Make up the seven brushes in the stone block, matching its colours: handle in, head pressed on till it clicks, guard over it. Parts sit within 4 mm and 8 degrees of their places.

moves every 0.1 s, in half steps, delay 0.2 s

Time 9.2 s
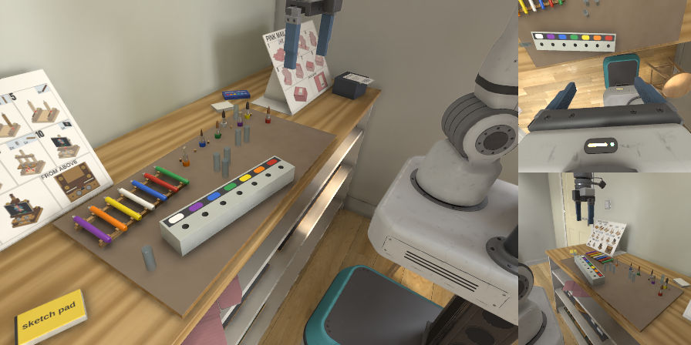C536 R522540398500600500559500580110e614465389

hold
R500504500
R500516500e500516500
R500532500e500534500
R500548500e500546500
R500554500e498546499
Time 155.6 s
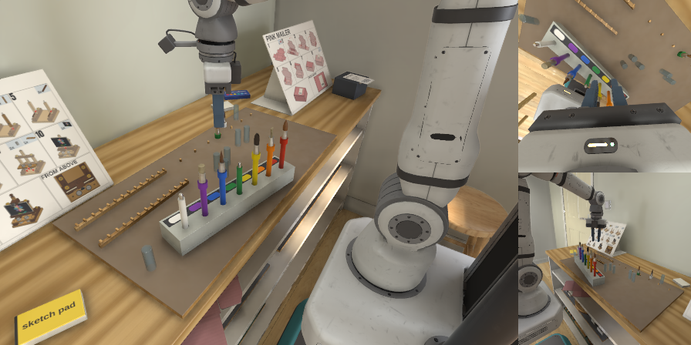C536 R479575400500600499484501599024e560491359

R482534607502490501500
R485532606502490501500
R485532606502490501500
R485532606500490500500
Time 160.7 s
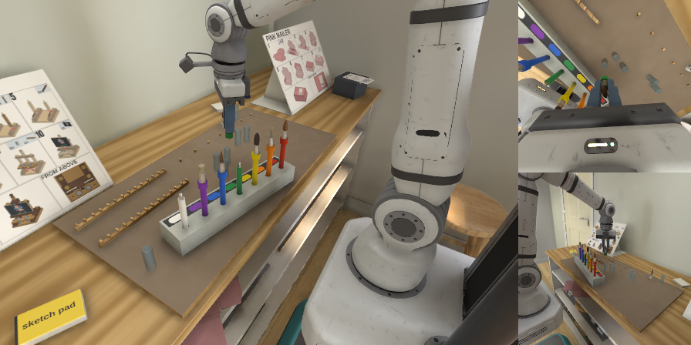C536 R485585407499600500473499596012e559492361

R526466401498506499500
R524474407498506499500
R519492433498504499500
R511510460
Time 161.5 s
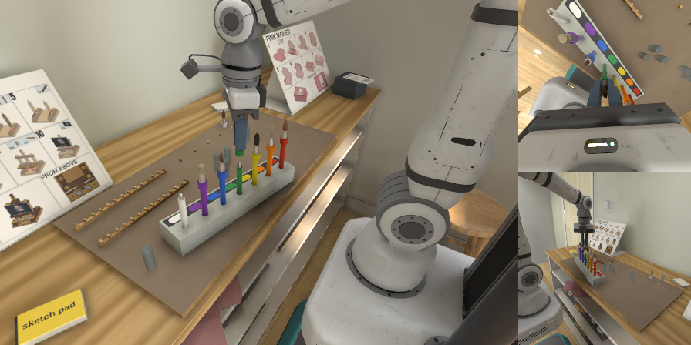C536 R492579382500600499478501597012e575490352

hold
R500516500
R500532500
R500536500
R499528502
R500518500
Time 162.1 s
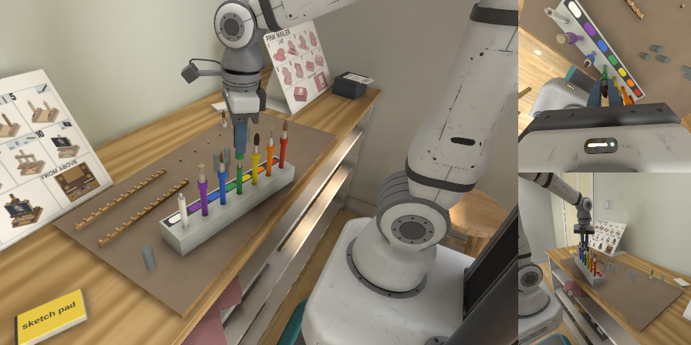C536 R492583382500600499478500597012e573490352

R500512500
R500510500
R500512500
hold
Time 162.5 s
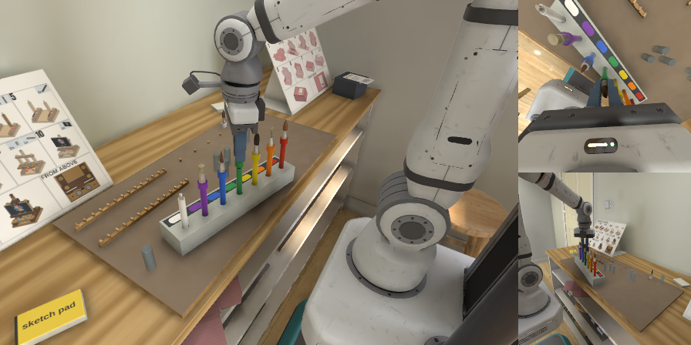C536 R492587382500600499478500597012e572490353

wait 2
R500504500
R500502500500500500513
R500500500
hold
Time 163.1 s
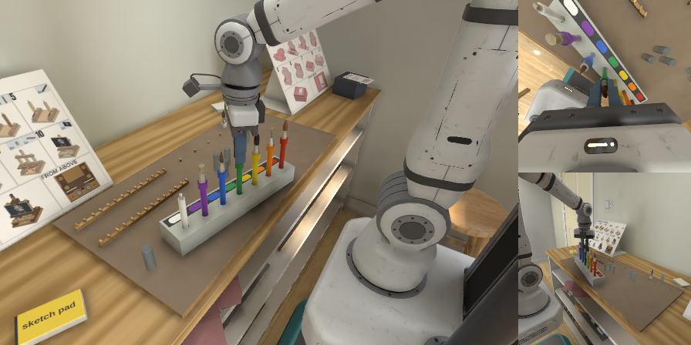C536 R492587382500600500478500597012e572490353

R500498500
hold
hold
hold
hold
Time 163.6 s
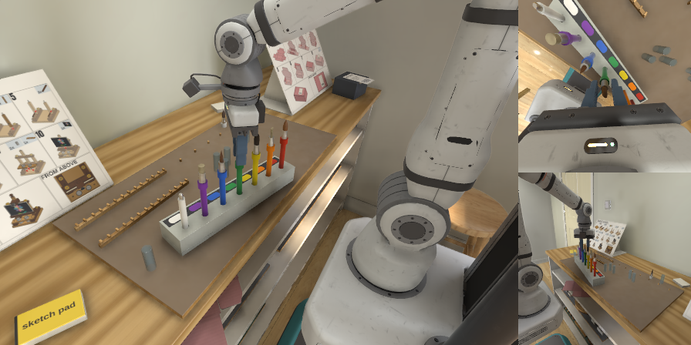C536 R492587382500600500478500597025e572490353

hold
R500470500
R500438500
R499414504500502500500
R499414512500506500500
R492438542500508500500
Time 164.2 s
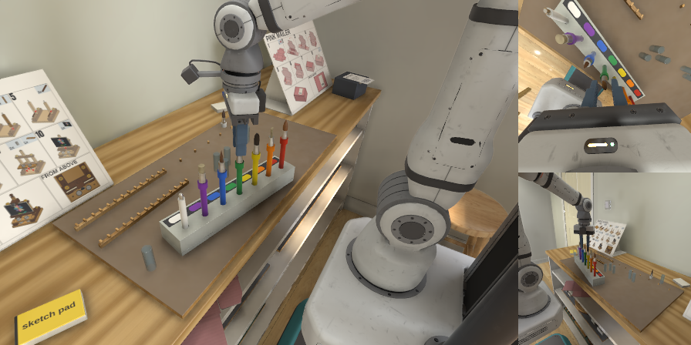C536 R492577382499600500478500598025e576490351

R489468570500508500500
R482502595501508498500
R479518604501508498500
R480526609500508500500
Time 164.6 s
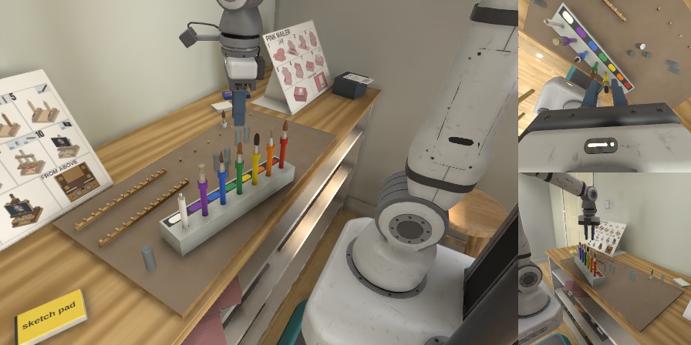C536 R489569394499600500484500599025e571490353

R477526610500508500500
R479526610502510501500
R479526610502510501500
R480526609502510501500
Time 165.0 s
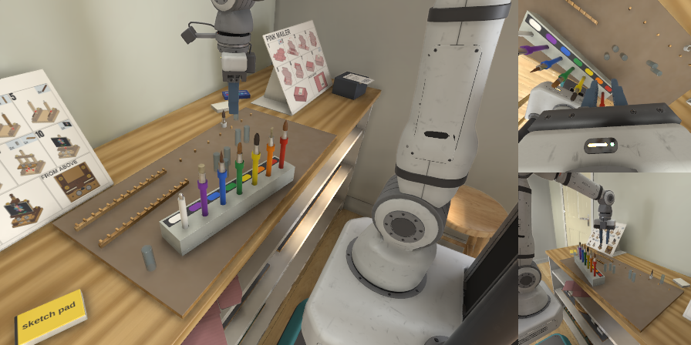C536 R485574415500600499490501599025e559492363

R480526609502508501500
R478526608502508499500
R479526610502510501500
R477526610500510500500
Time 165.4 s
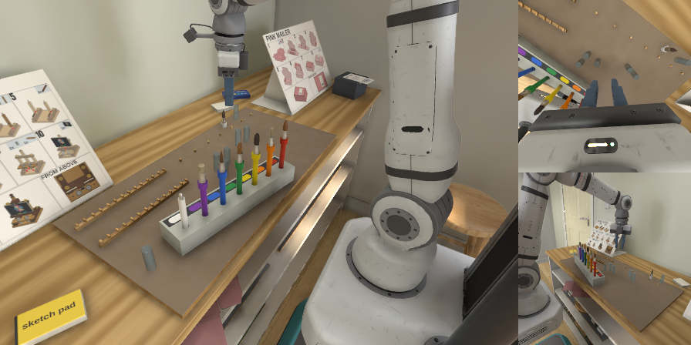C536 R481579437500600500496500600025e547496376

R480526609500510500500
R480526609502508501500
R480526609502508501500
R480528607502510501500
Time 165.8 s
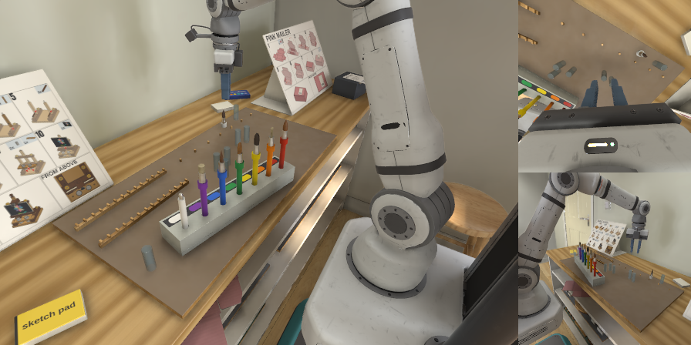C536 R477585459500600499502501600025e538505391

R479534602500510500500
R483552581500510500500
R491568556502508501500
R495570526502506501500
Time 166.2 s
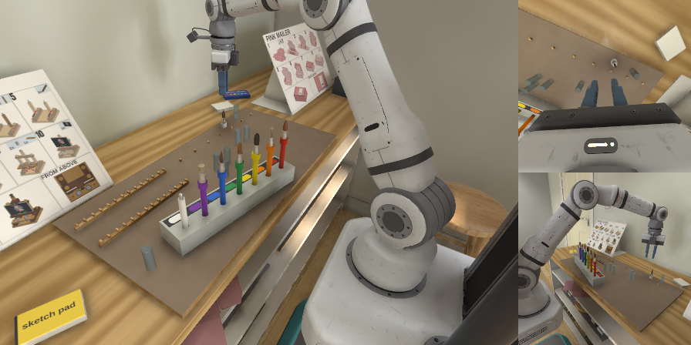C536 R473592479500600499509501600025e530518407

R500556508502504501500
R500532500
hold
hold
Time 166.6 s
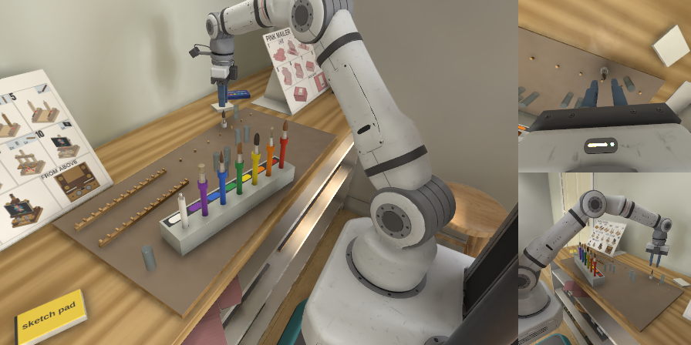C536 R473603482500600500512500599025e528522410

hold
R500500500
R500514500
R500540500
R500558500
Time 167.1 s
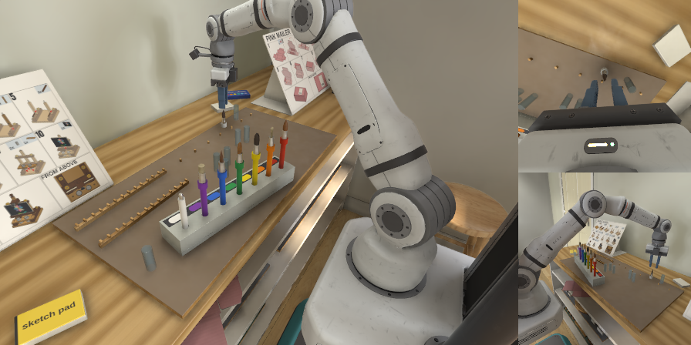C536 R473604482500600500512500599025e528522410

R500562500
R500550500
R500532500
R500514500500500500484
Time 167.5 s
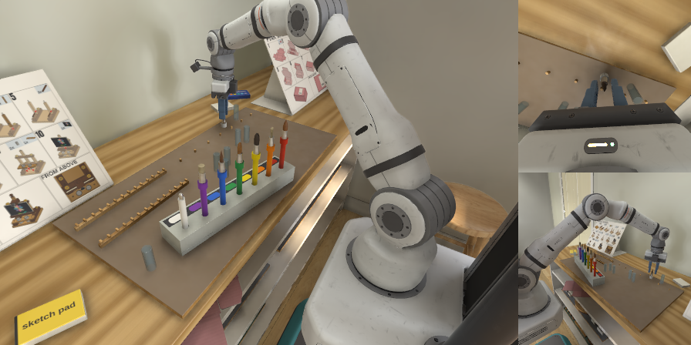C536 R473615482500600500512500599025e526525412

hold
hold
hold
hold
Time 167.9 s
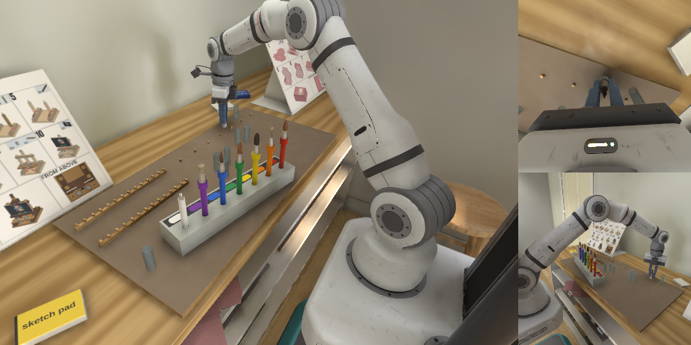C536 R473617482500600500512500599012e526525413

hold
R500500500500500500496
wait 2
R500476492
R500452477
R499436446
R497442416
R494452396
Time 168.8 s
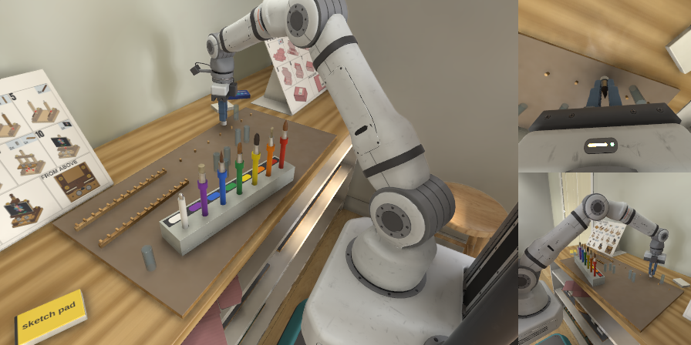C536 R473612480500600500512500599012e528520408

R496458391
R496464389
R495468386
R495470386
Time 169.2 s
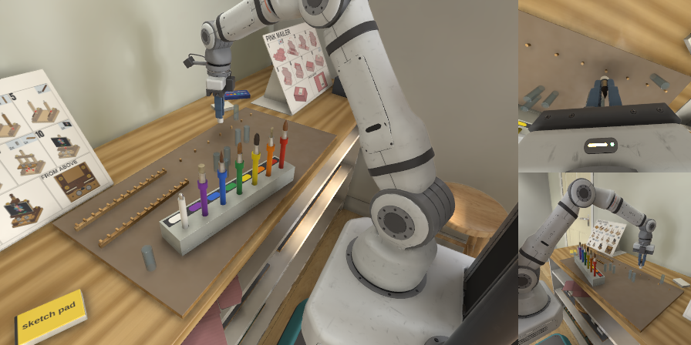C536 R472602459500600500512500599012e532509394

R494470388
R494470388
R495470386
R495470386
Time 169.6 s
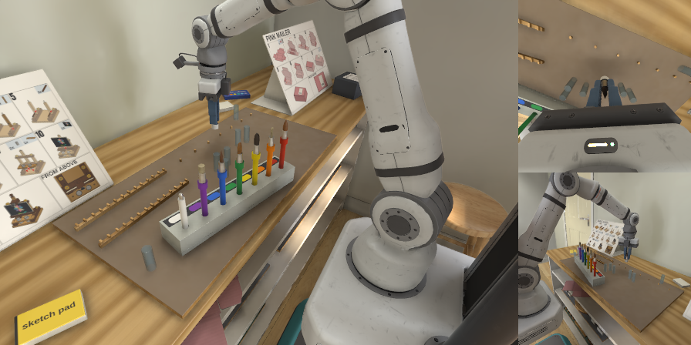C536 R471596437500600500512500599012e538501380

R495468386
R494470388
R494470388
R494470388
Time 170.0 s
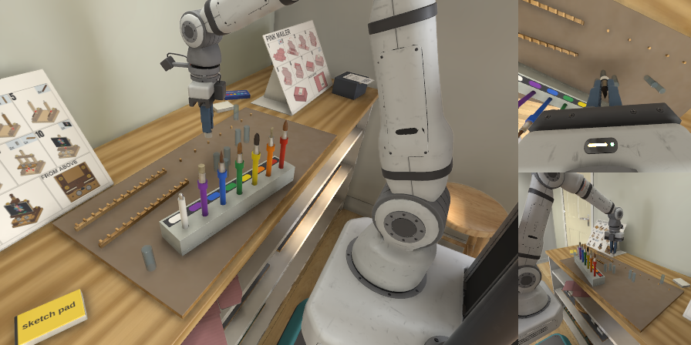C536 R469590414500600500512500599012e545496368

R494470388
R495470386
R494470388
R495472386
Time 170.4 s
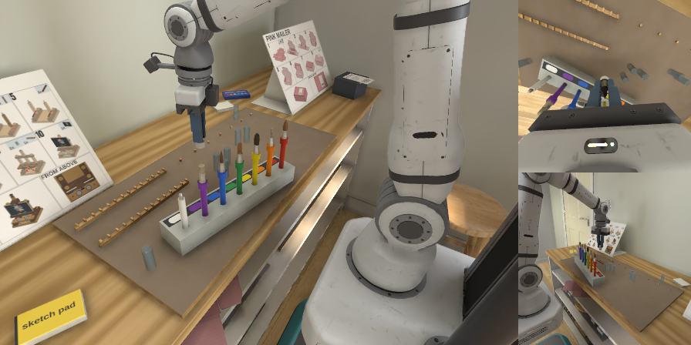C536 R468584392500600501512499599012e551493360

R494474388
R494478388
R494482395
R496500420
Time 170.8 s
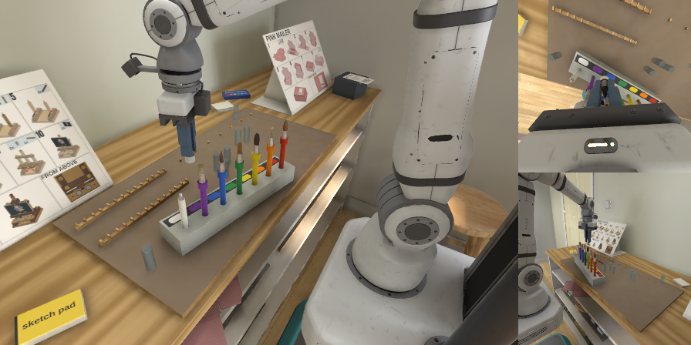C536 R467579369500600501512499599012e556492355

R497514451
R498516479
hold
hold
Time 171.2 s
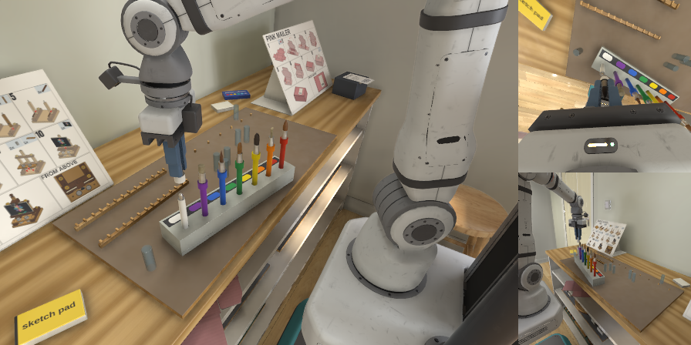C536 R467579355500600500512500599012e555492353

hold
R499518502
R499532502
R499536502
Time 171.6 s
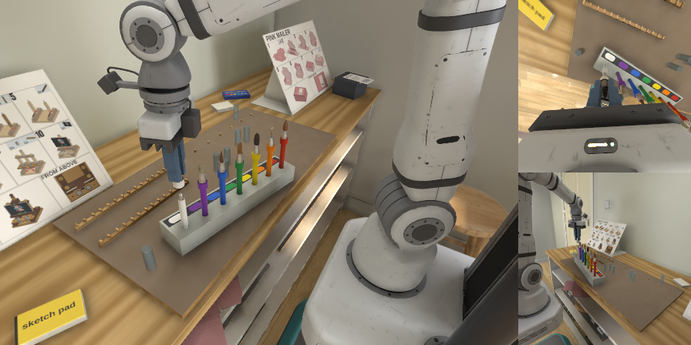C536 R466580354500600500512500599012e555492353

R500526500
R501516498
R501514498
R502512501
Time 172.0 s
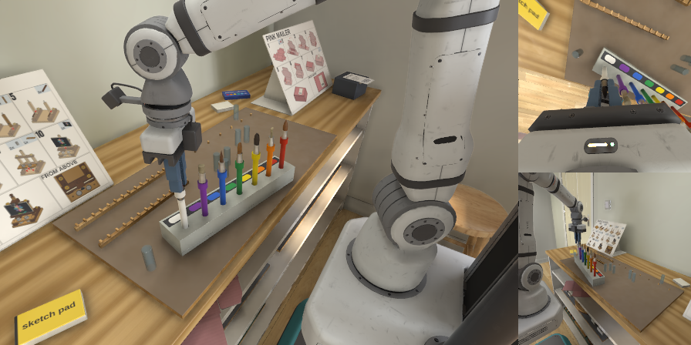C536 R466586354500600500512500599012e553492353

R502512501
R500508500
hold
hold
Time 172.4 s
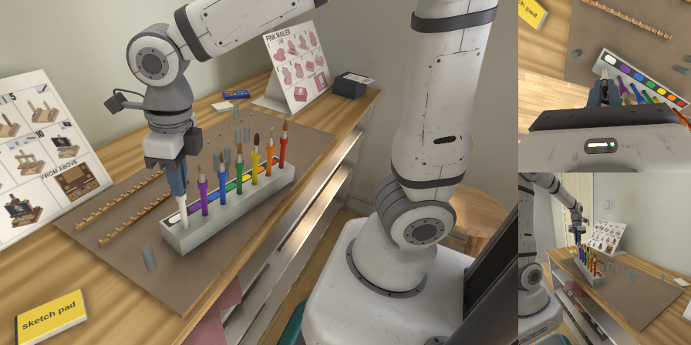C536 R467588354500600500512500599012e553492353

R500504500
R500502500500500500512
R500500500
hold
R500498500
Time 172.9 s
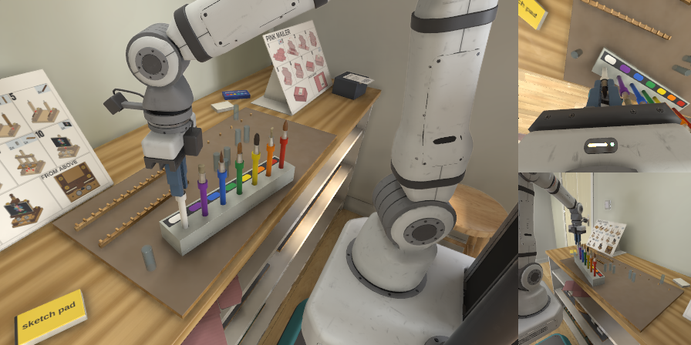C536 R466588354500600500512500599017e553492353

hold
hold
hold
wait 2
R500472500
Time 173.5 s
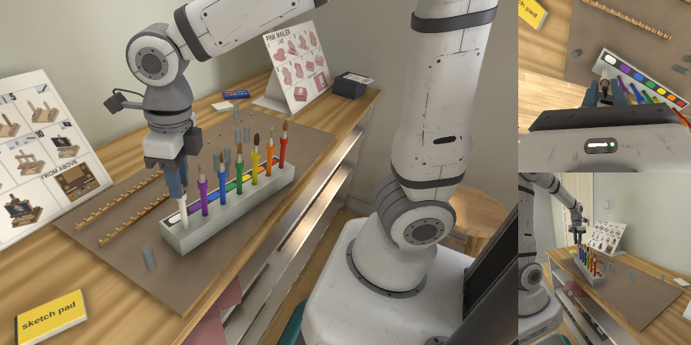C536 R466587354500600500512500599024e553492353

R500444500
R499418498500498500500
R494414492500494500500
R478442473500492500500
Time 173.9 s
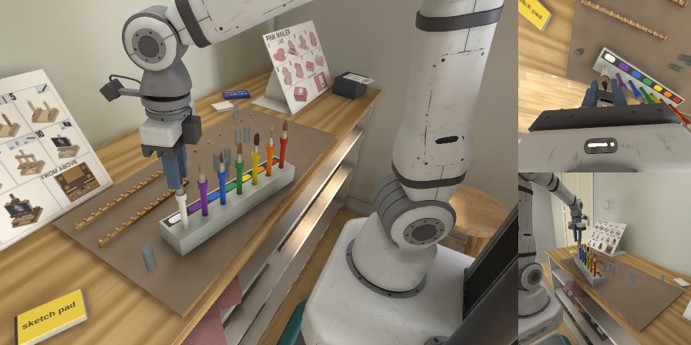C536 R466578354500600500512500599024e556492353

R461482454500492500505
R447526437501492498500
R444554434498490499500
R457580446498490499500
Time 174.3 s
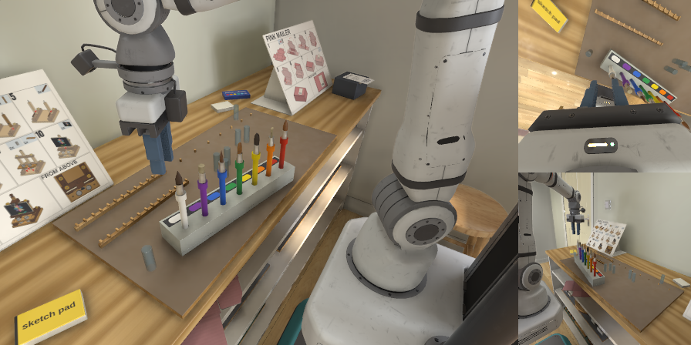C536 R460572346500600500506500600029e551493351

R471596463500490500500
R486606482500490500500
R494602492499490502500
R500582500499492502500
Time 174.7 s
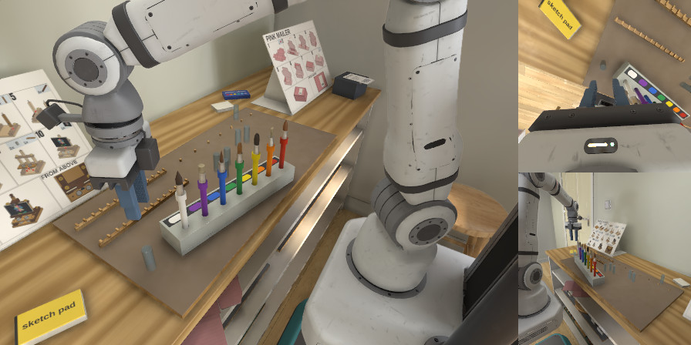C536 R453590338501600500499500600029e539496348

R500558500
R500530500
hold
hold
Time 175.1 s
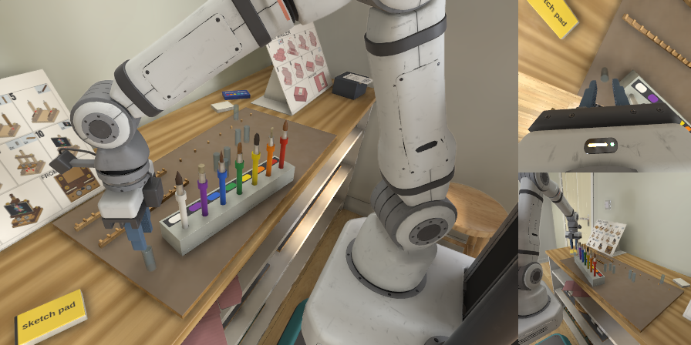C536 R453603338500600500495500600029e534498348

hold
hold
R500518500
R502538501
R502548501
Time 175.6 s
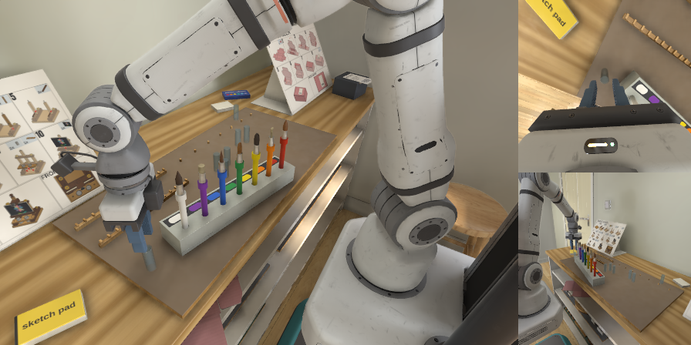C536 R453604338500600500496500600029e533499348

R500544500
R500530500
R500516500500498500487
R500504500
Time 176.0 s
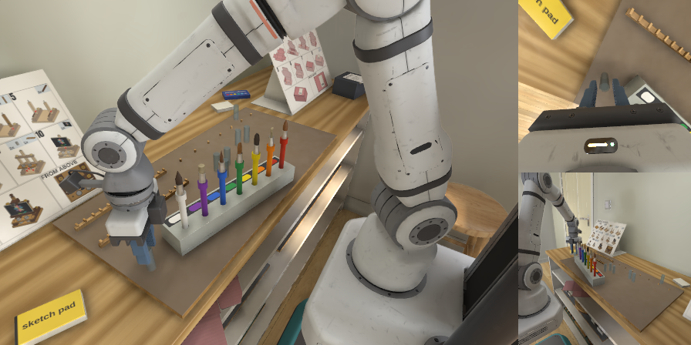C536 R453613338500600500496500600029e529500347

R500502500
R500502500
hold
hold
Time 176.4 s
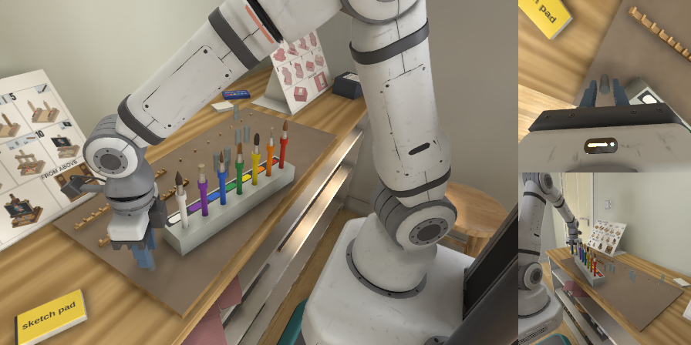C536 R453614338500600500495500600029e529501347

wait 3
R500500500500500500497
hold
hold
R500476500
R500450500
R501420502
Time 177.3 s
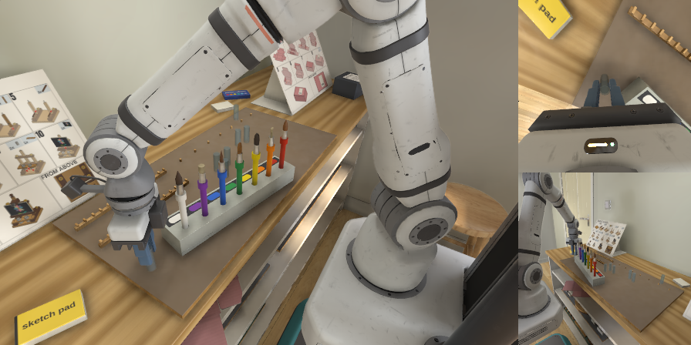C536 R453614338500600500495500600018e529500347

R503406503
R506396508
R511396512
R515398519
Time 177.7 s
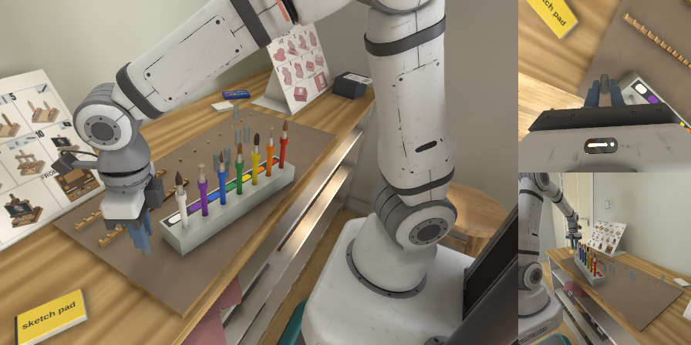C536 R453598338500600500495500600018e538497348

R520402524
R531410536
R541420547
R545434554
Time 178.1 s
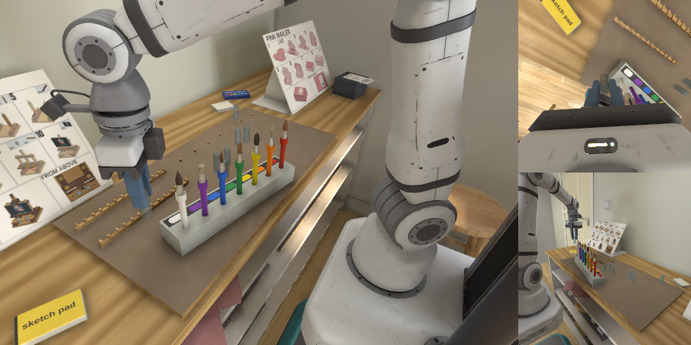C536 R457577342500600500495500600018e548493351

R544450552
R531480538
R517506521
R506514508
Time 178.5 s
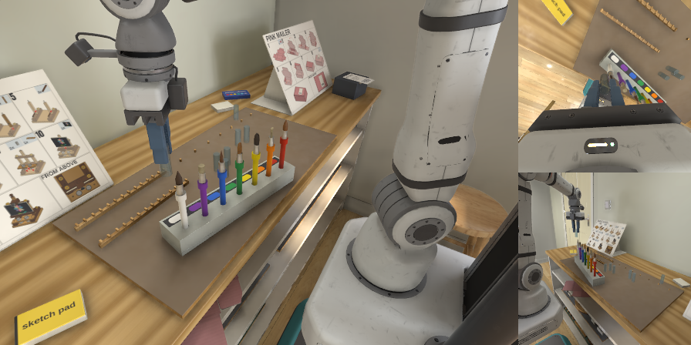C536 R465565353500600500495500600018e558491353

R501508502
hold
hold
hold
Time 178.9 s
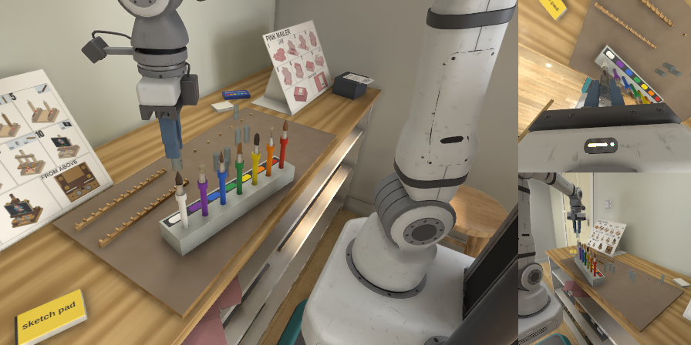C536 R467567354500600500495500600018e559491353

hold
R500508500
R500518500
R500528500
R500532500
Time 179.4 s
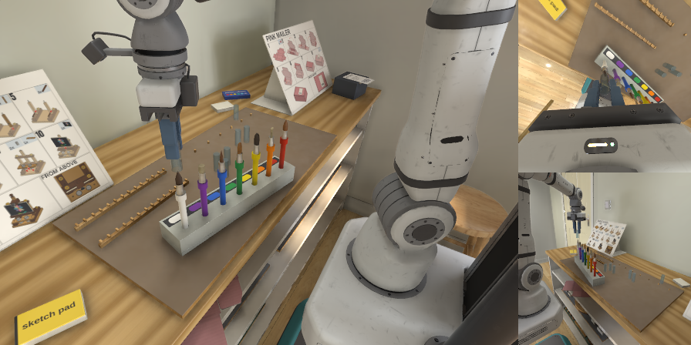C536 R467569354500600500495500600018e558491353

R500534500
R500534500
R500534500
R500532500
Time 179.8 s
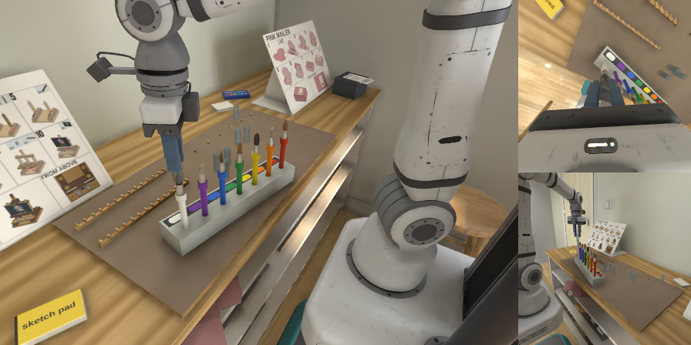C536 R467575354500600500495500600018e557492353

R500528500
R500520500
R500510500
hold
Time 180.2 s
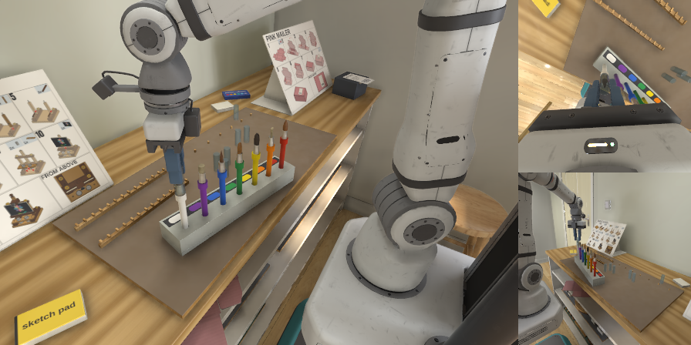C536 R466581354500600500495500600018e555492353

hold
R500502500500500500511
hold
hold
hold
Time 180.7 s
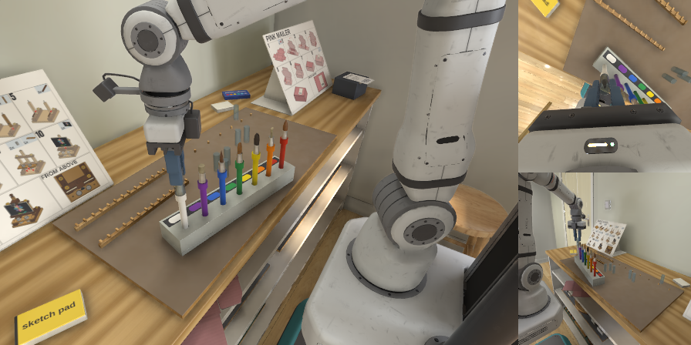C536 R467581354500600500495500600025e555492353

hold
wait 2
R500472500
R501444502
R504428509
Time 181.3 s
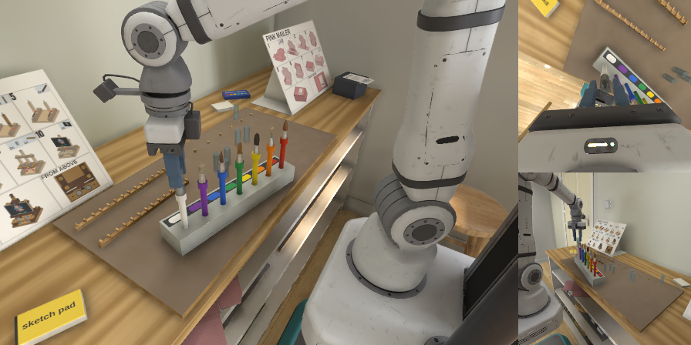C536 R467581354500600500495500600029e555492353

R506438524
R511472551
R516508577
R519536595
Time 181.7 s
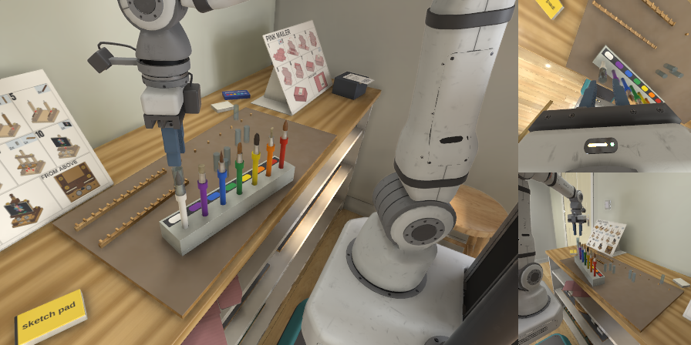C536 R467568358500600500495500600029e559491353

R518544599
R520546599
R520546599
R520548599
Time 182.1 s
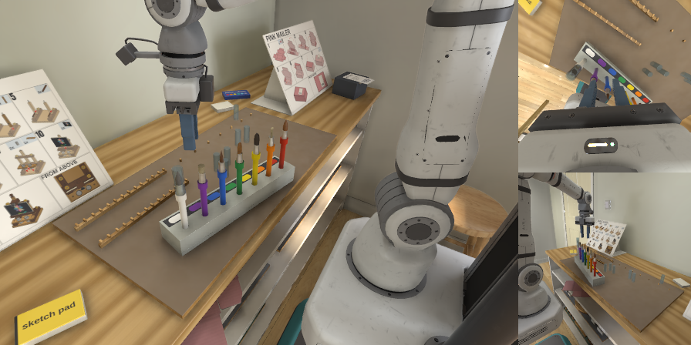C536 R471575376500600500495500600029e558491356

R520548599
R520546599
R520546599
R520546599
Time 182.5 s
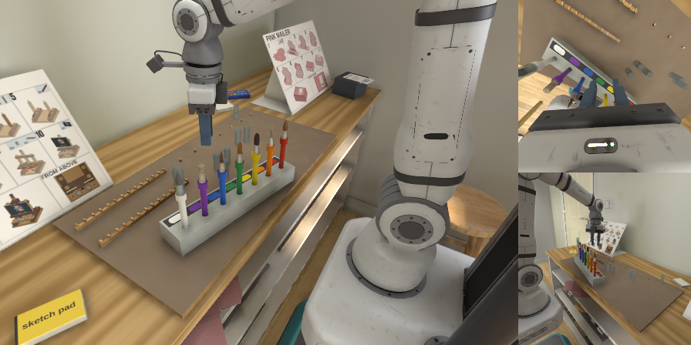C536 R475584396500600500495500600029e554492361

R518546597
R519548595
R517550586
R513548558
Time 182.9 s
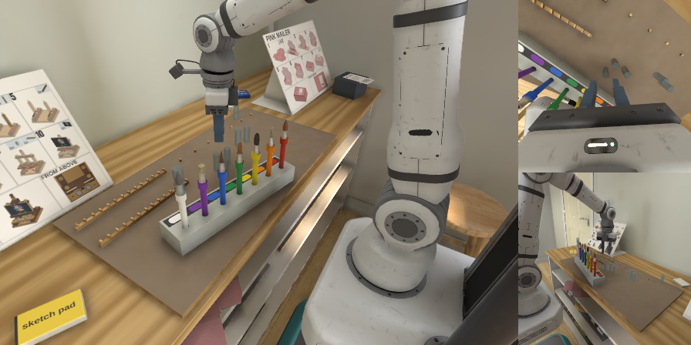C536 R479594415500600500495500600029e548495370

R504540528
R500524506
hold
hold
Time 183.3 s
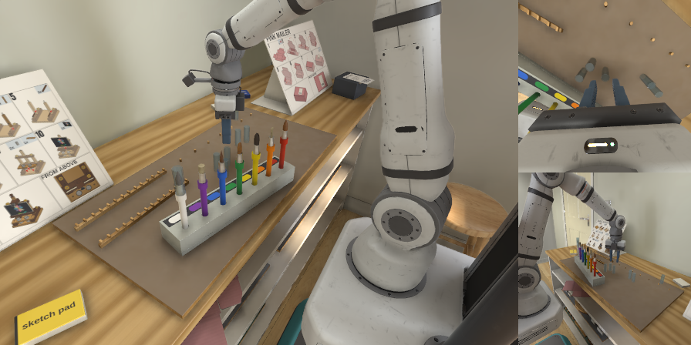C536 R481603426500600500495500600029e544497375

hold
R500500500
R500510500
R500528500
